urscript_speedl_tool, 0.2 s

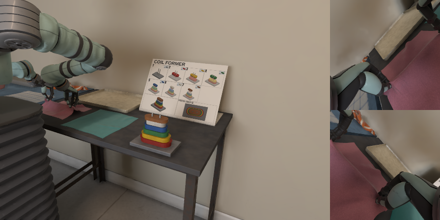R -457 362 1040, 1 100 1, 45 -1 89, 0, tips 14 25 104, 18 37 104, 5 39 105. L -620 362 1122, 1 100 2, -45 2 -89, 0, tips 13 -37 103, 14 -46 104, 4 -45 104. Base. Camera 407, 1 34 94, 100 -3 0

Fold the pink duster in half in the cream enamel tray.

speedl(in_tool([0.006, 0.001, -0.059, 0.00, 0.00, 0.00]), a=5) # right
rq_move(255) # right
set_thumb([0.000, 0.000, 0.000]) # right
set_index([0.000, 0.000, 0.000]) # right
set_middle([0.000, 0.000, 0.000]) # right
speedl(in_tool([0.004, -0.001, -0.058, 0.00, 0.00, 0.00]), a=5) # left
rq_move(255) # left
set_thumb([0.000, 0.000, 0.000]) # left
set_index([0.000, 0.000, 0.000]) # left
set_middle([0.000, 0.000, 0.000]) # left
set_base([0.000, 0.000, 0.00])
